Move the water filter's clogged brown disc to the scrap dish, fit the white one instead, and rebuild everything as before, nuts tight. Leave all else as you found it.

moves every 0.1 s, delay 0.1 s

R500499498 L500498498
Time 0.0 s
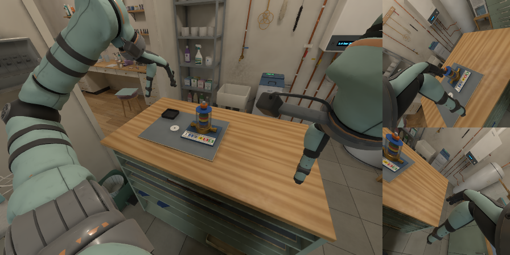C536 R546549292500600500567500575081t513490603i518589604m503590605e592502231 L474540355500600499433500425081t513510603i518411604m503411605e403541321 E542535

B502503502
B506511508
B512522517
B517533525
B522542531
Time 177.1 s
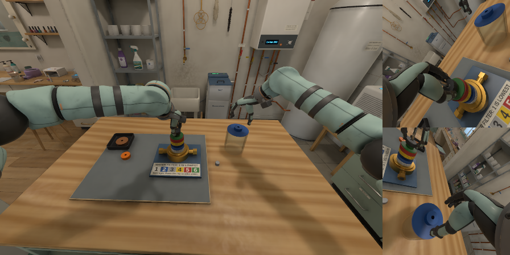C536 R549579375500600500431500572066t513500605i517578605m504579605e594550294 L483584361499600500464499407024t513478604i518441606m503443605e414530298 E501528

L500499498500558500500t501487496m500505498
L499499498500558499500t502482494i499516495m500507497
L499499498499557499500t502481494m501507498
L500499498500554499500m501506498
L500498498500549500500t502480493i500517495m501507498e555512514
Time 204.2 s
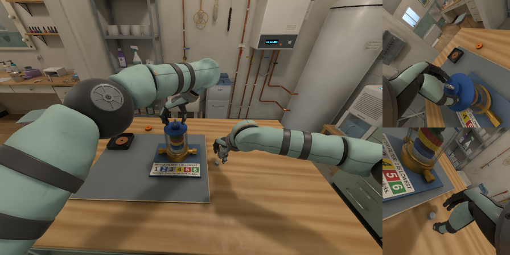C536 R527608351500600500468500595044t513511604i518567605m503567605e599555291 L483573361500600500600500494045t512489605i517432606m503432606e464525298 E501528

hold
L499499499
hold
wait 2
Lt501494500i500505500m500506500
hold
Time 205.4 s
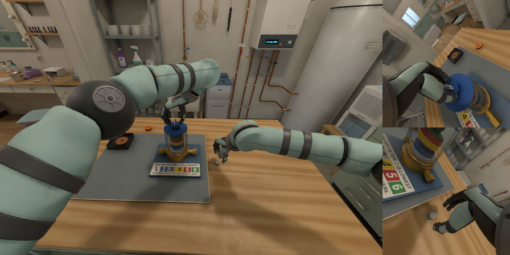C536 R527608351500600500468500595044t513511604i518567605m503567605e599555291 L483573361499600499600501494027t513480604i517441606m503441605e464526298 E501528

L498499498500530499500e469475500
L498498498500547499500t500501500
L498497497500554499500
L499497498500556499500
L500499499500557500500
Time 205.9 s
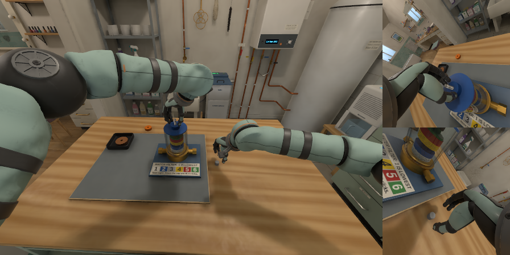C536 R527608351500600500468500595044t513511604i518567605m503567605e599554291 L482573361500600500578500437027t513480604i517441606m503441606e444515297 E501528

L500499499500557500500
L499499498499557499500
L498499498499557499500
L498500499499557500500
L498500499499557500500
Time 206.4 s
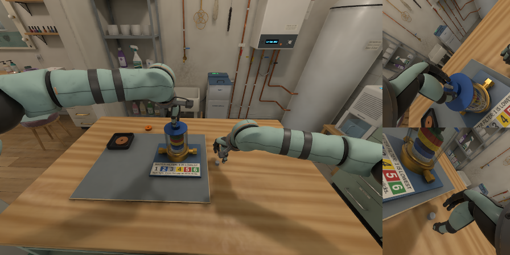C536 R527608351500600500468500595044t513511604i518567605m503567605e599555291 L483573361499600500479500402027t513480604i517441606m503441606e415526297 E501528

L499500500499556499500
L499500500499557499500
L499500500499557499500
L500500499499555499500
L501499498500548500500
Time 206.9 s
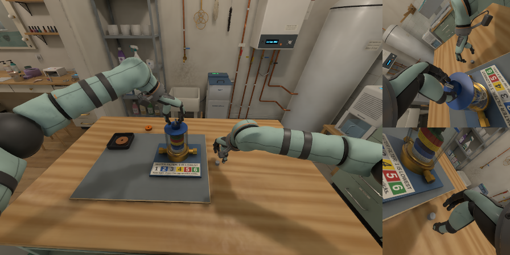C536 R527608351500600500468500595044t513511605i518567605m503567605e599555291 L482573361500600500404500472027t513480604i517441606m503441606e415543301 E501528

L501498498501541500500e558503511
L500499498501534501500
L500502497500519502500
hold
hold
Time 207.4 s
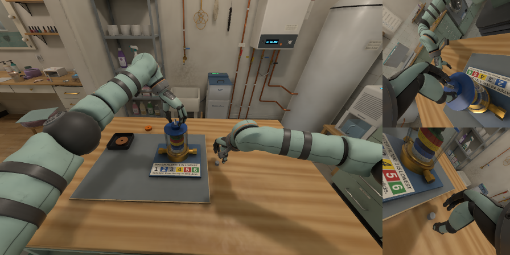C536 R527608351500600500468500595044t513511604i518567605m503567605e599555291 L482573361501600500408501540027t513480604i517441606m503441606e440543305 E501528

hold
hold
L500499497500500500500
L500498496
L500498496
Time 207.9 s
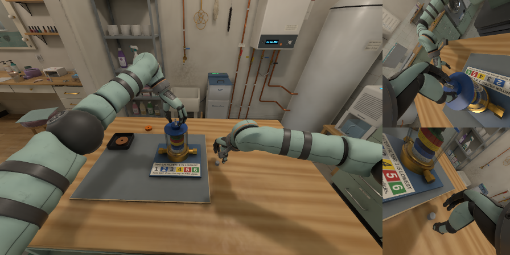C536 R527608351500600500468500595044t513511604i518567605m503567605e599555291 L483573361500600500409500540027t513480604i517441606m503441606e441543305 E501528

hold
hold
L499499496500498500500t500501500i500499499m500499499e499506501
L499499496500495500500t500506500i500493499m500493499e493510501
L499499497500488500500t500508500i500491500m500491500e482513500
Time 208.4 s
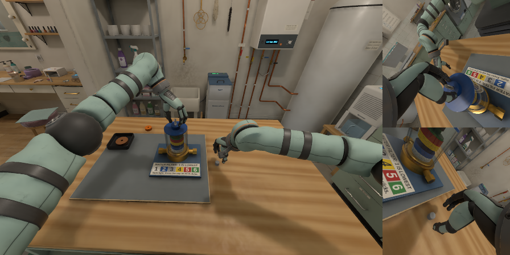C536 R527608351500600500468500595044t513511604i518567605m503567605e599555291 L483573361500600500408500538028t513481604i517441605m503441605e440544306 E501528

L499498498500478500500t500507500
L499498498501464500500
L499498498501453499500m500499500
L499498498501448499500
L500499498500446499500
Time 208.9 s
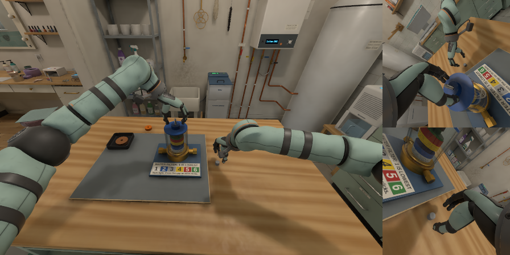C536 R527608351500600500468500595044t513511604i518567605m503567605e599554291 L483573360499600500403499476044t512489604i517432605m503432605e420551303 E501528

L501499498500446499500
L501498499501447499500e495483497
L501498499501447499500
L501498499500446499500
L500498499500446499500
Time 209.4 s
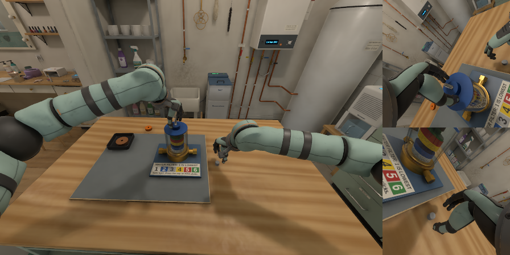C535 R527608351500600500468500595044t513511604i518567605m503567605e599555291 L483573361499600500470499405044t513489604i517432605m503432605e412543300 E501528

L500498500501446500500
L500498500500446501500
L500498499500446501500e554472502
L500498498500446500500
L499497498500447500500
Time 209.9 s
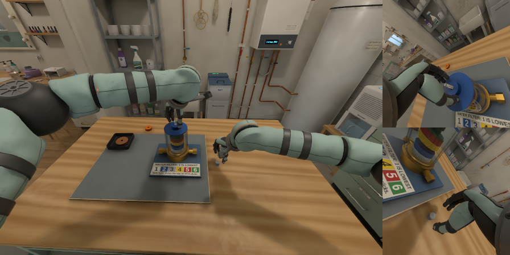C536 R527608351500600500468500595044t513511604i518567605m503567605e599555291 L483574361500600500566500425044t513489604i517432605m503432605e432528302 E501528

L499497499500453501500
Re499500501 L499498498500459501500e555505493
L499499497500466501500
L500497498501481500500
hold
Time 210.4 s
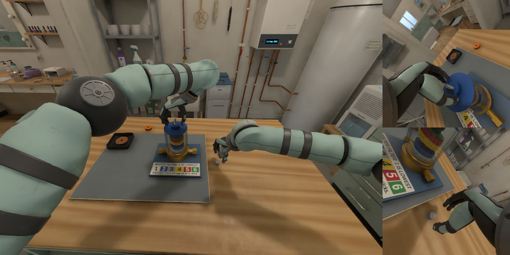C536 R527608351500600500468500595044t513511604i518567605m503567605e598554291 L482573361499600499600500493044t513489604i517432605m503432605e461525298 E501528

hold
hold
hold
hold
L499499499
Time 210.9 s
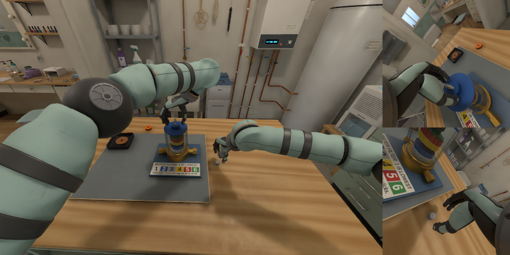C536 R527608351500600500468500595044t513511604i518567605m503567605e599554291 L483573361500600500600500494044t513489604i517432605m503432605e464525298 E501528

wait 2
Lt500499500m500501500
Lt500495500i500505500m500505500
hold
Lt500495500i500505500m500505500
Lt500496500i500505500m500505500
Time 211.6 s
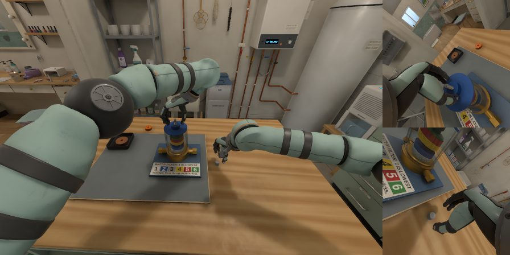C536 R527608351500600500468500595044t513511604i518567605m503567605e599554291 L483573361500600500600500494037t513486604i517436605m503436605e464525298 E501528

Lt500496500
Lt501488498i500509498m500504499
Lt500499500i500501500m500501500
Lt501490498i500507499m500504499
L498499499500513500500t499504501i500497501m500499501e490489499
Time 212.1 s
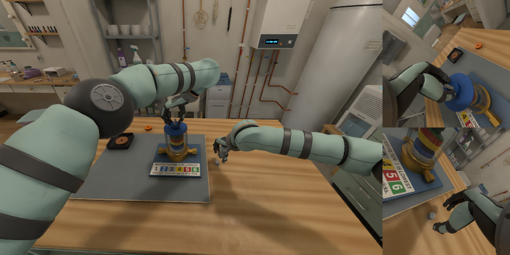C536 R527608351500600500468500595044t513511604i518567605m503567605e599554291 L483573361500600500600500494021t513477604i517444605m503442605e464525298 E501528

L498499499500535500500
L498498497500549499500
L498497497500555499500m500499500
L499497498500557499500t500501500
L500499499499557499500
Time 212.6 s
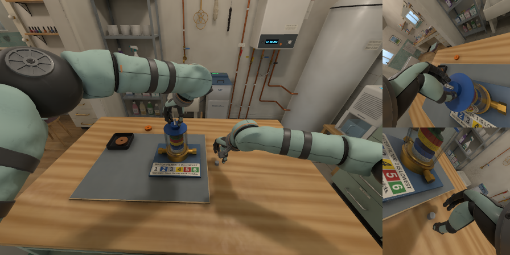C536 R527608351500600500468500595044t513511604i518567605m503567605e598554291 L482573361499600500575500434027t512480605i517441605m503441606e443515298 E501528

L500499499499557500500
L499499499500557500500
L499499499500557499500
L498499499499557499500
L498500499499557500500
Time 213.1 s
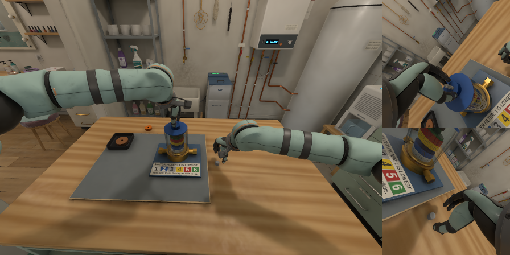C536 R527608351500600500468500595044t513511604i518567605m503567605e599554291 L483573361499600500475500403027t512480604i517441606m503441605e415527297 E501528

L498500500499556500500
L499500500499556499500
L500500499499557499500
L500500499500554499500
L501499498500547500500
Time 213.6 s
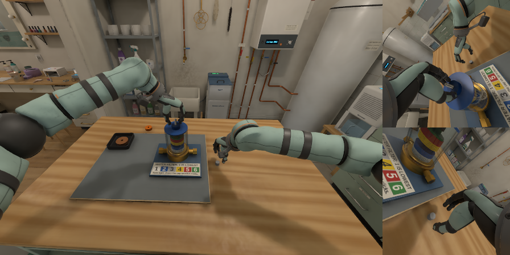C536 R527608351500600500468500595044t513511604i518567605m503567605e599554291 L482573361500600500403500477027t512480604i517441606m503441605e416543301 E501528

L501498498500540501500e563502510
L500499498500531501500
L500502496500516501500
hold
hold
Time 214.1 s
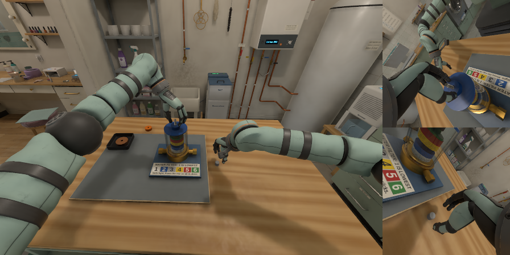C536 R527608351500600500468500595044t513511604i518567605m503567605e598554291 L482573361501600500409501540027t512480604i517441606m503441605e440544305 E501528

hold
hold
hold
hold
L500499496
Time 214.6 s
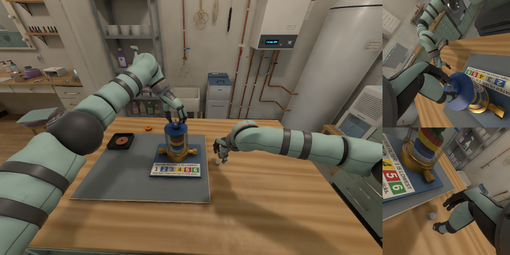C536 R527608351500600500468500595044t513511604i518567605m503567605e599554291 L483573361501600500409500540027t512480604i517441606m503441605e441544305 E501528

hold
hold
hold
L499498497500498500500t500502500i500498500m500498500
L499498497500495500500t500507500i500492500m500493500e496508501
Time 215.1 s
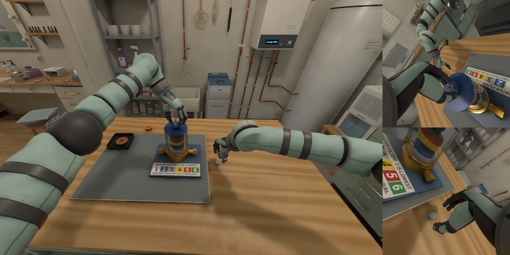C536 R527608351500600500468500595044t513511604i518567605m503567605e599554291 L483573361500600500408500540027t512480604i517441606m503441605e440544306 E501528

L499499497500488500500t500508500i500492500m500492500e485515501
L499499498500479500500
L499498498500464500500
L499498498500452500500
L499499498501448499500
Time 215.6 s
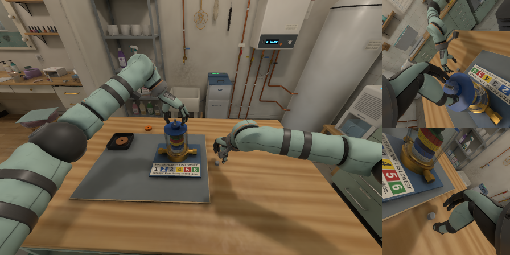C536 R527608351500600500468500595044t513511604i518567605m503567605e599554291 L483573361499600500400499506043t512488604i517433606m503433606e426551304 E501528

L500499498501447499500
L501498498501447499500
L501498499500447499500
L501498499500446499500
L500498499501446499500
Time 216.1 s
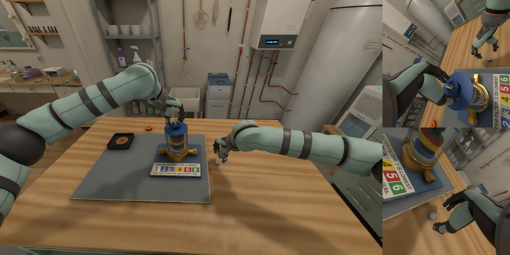C535 R527608351500600500468500595044t513511605i518567605m503567605e599554291 L483573361499600500442499419043t512488604i517433606m503432606e411546300 E501528

L500498499501446499500
L500498499500446500500
L501498499500446501500
L501498499500446501500e554473502
L500498499500446500500
